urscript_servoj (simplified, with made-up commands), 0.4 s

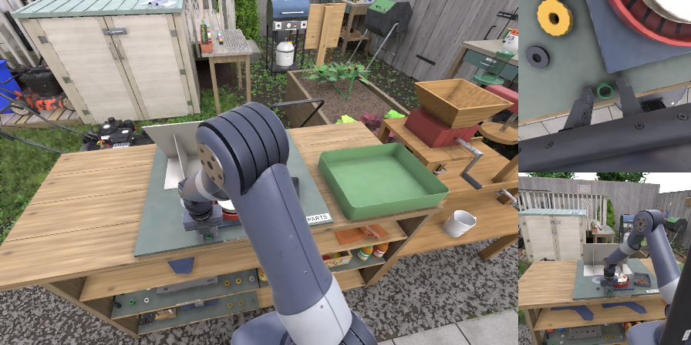R joints -29 41 94 0 45 30, 438 214 25, 0 0 -100, -1 -100 0, 34. Torso joints 531. Base. Camera 21 137 690, 70 -15 -70, -22 -98 0
servoj([-0.5123, 0.7216, 1.6383, 0.0044, 0.7825, 0.5157])
rq_move(176)
set_torso([0.531])
set_base([0.000, 0.000, 0.0000])

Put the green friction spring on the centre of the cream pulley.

servoj([-0.5131, 0.7209, 1.6390, 0.0036, 0.7833, 0.5171])
rq_move(253)
